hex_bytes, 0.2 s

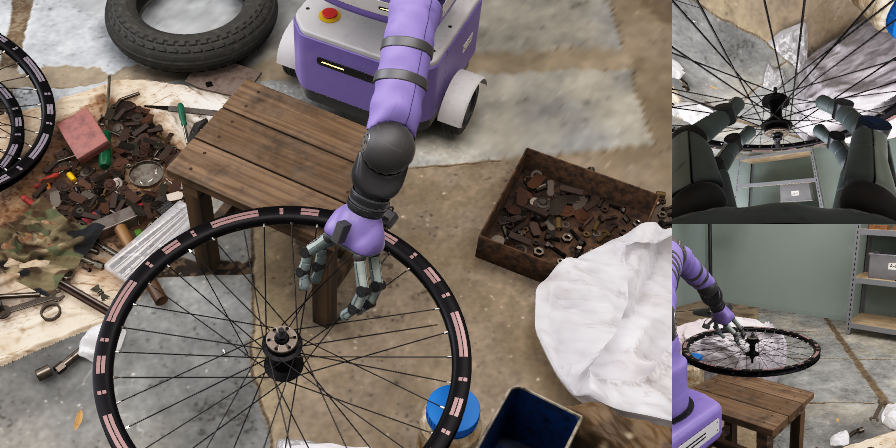R -5 1268 882, -32 85 -42, 74 -6 -67, 75, tips 18 -49 146, 18 42 147, -18 42 147, -18 -42 147. Camera 1642, 0 78 63, 100 0 0

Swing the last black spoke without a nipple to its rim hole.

81C8B380A8AA79594E6ED80681E800800800800800800800800800800
